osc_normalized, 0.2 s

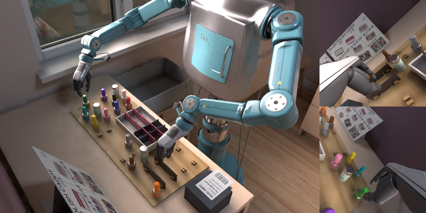R 537 -369 106, 5 1 -100, 92 39 5, 17, tips 15 24 125, 15 69 126, 7 43 74. L 480 146 86, 9 0 -100, -99 -6 -9, 8, tips 15 -30 125, 15 -62 125, 6 -44 74. Base. Camera 947 677 922, -49 -59 -64, -78 63 1

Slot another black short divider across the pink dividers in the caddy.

[0.000, 0.000, 0.000, 0.000, 0.000, 0.000, 0.66, 0.000, 0.000, 0.000, 0.000, 0.000, 0.000, 0.000, 0.000, 0.000, 0.012, 0.029, -0.067, -0.005, 0.007, 0.067, 0.84, 0.000, 0.000, 0.000, 0.000, 0.000, 0.000, 0.000, 0.000, 0.000, 0.000, 0.000, 0.000]
